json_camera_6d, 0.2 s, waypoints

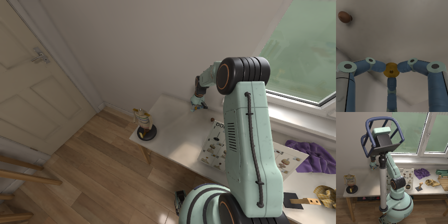R 203 -26 867, 1 59 81, -99 -7 7, 25, tips 0 -21 132, 17 10 132, -17 10 132. Base. Camera 790, 0 -61 -79
{"arm": {"position": [0.203, -0.026, 0.867], "rotation": [-0.102, 0.807, -0.581, -0.995, -0.074, 0.071], "gripper": 0.025, "thumb": [0.000, -0.021, 0.132], "index": [0.017, 0.010, 0.132], "middle": [-0.017, 0.010, 0.132]}, "base": [0.000, 0.000, 0.000]}

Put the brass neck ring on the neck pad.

{"arm": {"position": [0.160, -0.030, 0.835], "rotation": [-0.180, 0.793, -0.582, -0.984, -0.138, 0.116], "gripper": 0.010, "thumb": [0.000, -0.018, 0.131], "index": [0.013, 0.007, 0.130], "middle": [-0.013, 0.007, 0.130]}, "base": [0.000, 0.000, 0.000]}
